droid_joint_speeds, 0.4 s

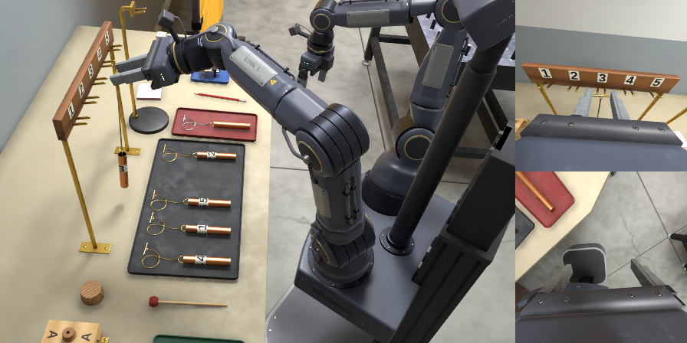R joints -24 8 -14 104 -19 73 17, 391 -212 154, 0 0 -100, 0 -100 0, 110. L joints -23 7 -6 89 -82 55 74, 570 319 389, 77 52 -36, 55 -83 -1, 34. Torso joints 399. Camera -98 844 966, 36 -60 -72, -81 -58 8

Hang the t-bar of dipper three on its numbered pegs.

[0.00, 0.00, 0.00, 0.00, 0.00, 0.00, 0.00, 0.00, 0.04, 0.05, -0.03, -0.06, 0.01, -0.07, -0.02, 0.74, 0.000]
